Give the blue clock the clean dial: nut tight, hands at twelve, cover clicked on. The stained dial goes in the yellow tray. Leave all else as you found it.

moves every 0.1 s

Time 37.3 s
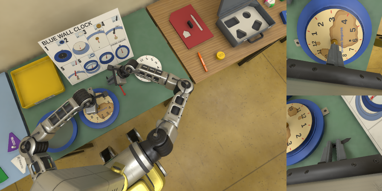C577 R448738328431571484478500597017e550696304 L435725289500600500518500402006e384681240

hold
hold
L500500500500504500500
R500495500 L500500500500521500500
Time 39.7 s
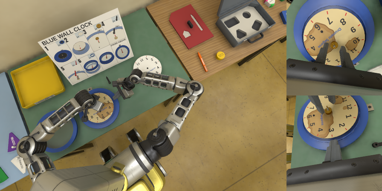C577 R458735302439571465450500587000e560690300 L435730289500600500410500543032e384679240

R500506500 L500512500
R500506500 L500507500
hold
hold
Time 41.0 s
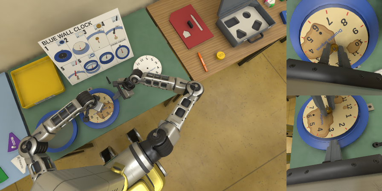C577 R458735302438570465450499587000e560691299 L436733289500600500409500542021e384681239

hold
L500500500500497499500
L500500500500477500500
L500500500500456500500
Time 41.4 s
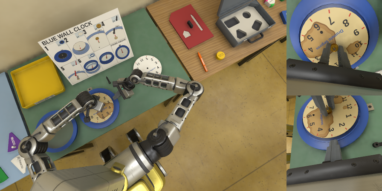C577 R458735302438570465450499587000e560691299 L436733289500600500404500529020e384681239

L500500500500447500500e501506500
L500500500500446500500
L500500500500446500500
L500500500500446500500
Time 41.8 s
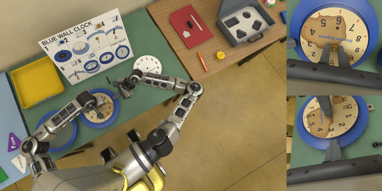C577 R458735302438570465450499587000e560691300 L435733289500600500414500450020e384683239

L500500500500446499500
L500500500500445499500
L500500501500445500500e501507499
L500500501500446500500
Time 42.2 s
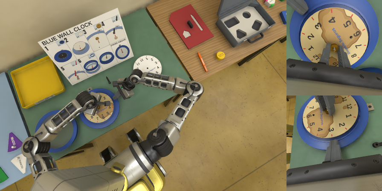C577 R458735302438570465450499587000e560691300 L435733289500600500479500402020e384685239

L500500501500446500500
L500500501500445500500
L500500501500445500500
L500500501500446500500e502509499
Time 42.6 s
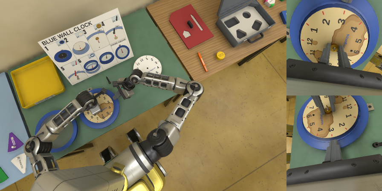C577 R458735302438570465450499587000e560691300 L435733289500600500559500419020e385688239

L500500501500446500500e501503500
L500500501500445500500e499496500
L500500501500445500500
L500500501500446500500
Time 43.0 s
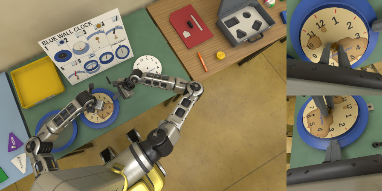C577 R458735302438570465450499587000e560690300 L435733289500600500599500489020e385688239

L500500501500446500500
L500500501500445500500e498495500
L500500501500445501500
L500500501500446501500
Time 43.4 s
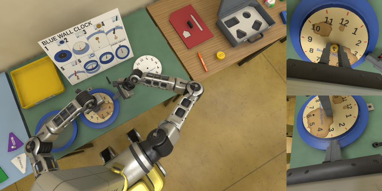C577 R458735302438570465450499587000e560691300 L435733289500600500575500566020e385688239

L500500501500446500500
L500500501500445500500e500500500
L500500501500445500500e499494501
L500500501500450500500
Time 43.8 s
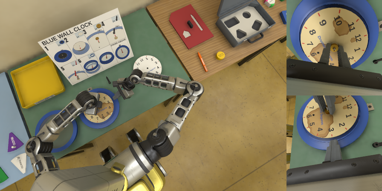C577 R458735302438570465450499587000e560691300 L435733289500600500502500600020e385688239

L500500500500469500500
L500500500500489500500
hold
hold
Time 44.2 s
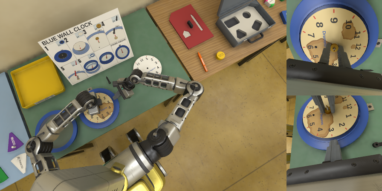C577 R458735302438570465450499587000e560691300 L435733289500600500474500597020e385689239

L500500501500500500510
hold
hold
hold
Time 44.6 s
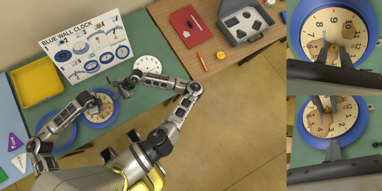C577 R458735302438570465450499587000e560691300 L436733289500600500474500596030e385689239

L500500500500504500500
L500500500500523500500
L499501500500544500500
L499501500500553500500
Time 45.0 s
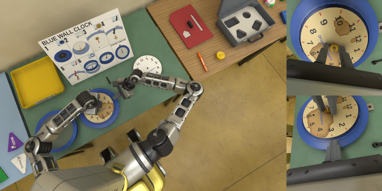C577 R458735302438570465450499587000e560691300 L436733289500600500508500600030e385687239

L500501501500554500500
L500500501500554500500
L500500500499554500500
L499501500500555500500
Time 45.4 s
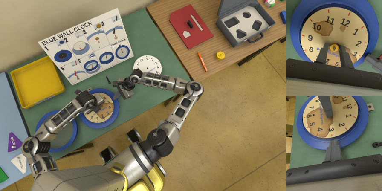C577 R458735302438570465450499587000e560691300 L436733289500600500585500553030e384684239

L500501501500555500500
L500500501500554500500
L500500501500554500500
L499501500500554500500
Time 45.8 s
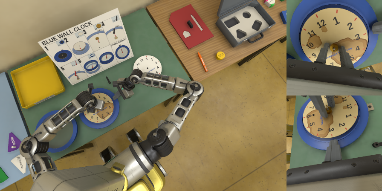C577 R458735302438570465450499587000e560691300 L436733289500600500596501472030e384682239

L500501500499555500500
L500500501499555500500
L500500501500554499500
L499501500500554499500
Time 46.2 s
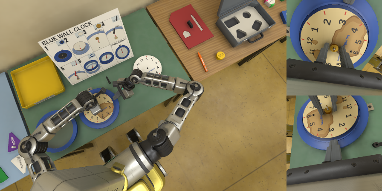C577 R458735302438570465450499587000e560691300 L436733289500600500544500410030e384680239

L499501500500555500500
L500500501500555500500
L500500501500554500500
L500501500500554500500
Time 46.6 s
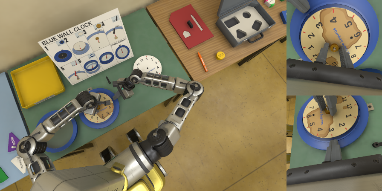C577 R458735302438570465450499587000e560691300 L435733289500600500463500407030e383679239

L500501500499554500500
L500500501499554500500
L500500501500555500500
L500501501500555500500
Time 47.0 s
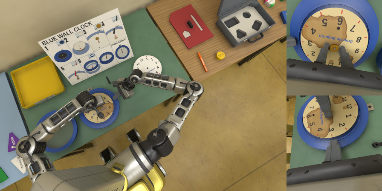C577 R458735302438570465450499587000e560691300 L436733289500600500406500465030e383678240

L500501500500554500500
L500500500500554500500
L499500500500551500500
L500501501499532500500
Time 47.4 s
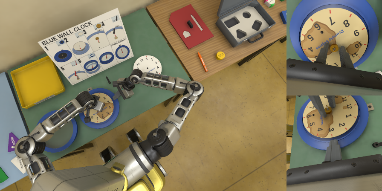C577 R458735302438570465450499587000e560691300 L435733289500600500408500540030e383677240

L500501501
L500500500500501500500
hold
hold
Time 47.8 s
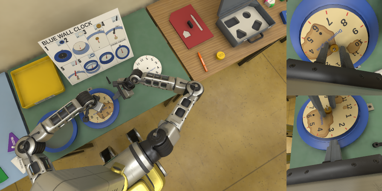C577 R458735302438570465450499587000e560691300 L436733289500600500410500543030e383677240

L500501501500500500469
hold
hold
hold
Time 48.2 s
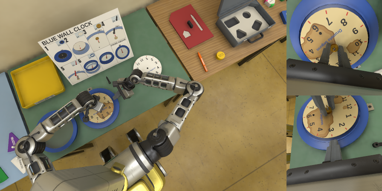C577 R458735302438570465450499587000e560691300 L435733289500600500410500543021e383677240

L500500501500496500500
L500500501500477500500
L500500501500456500500
L500500501500447500500
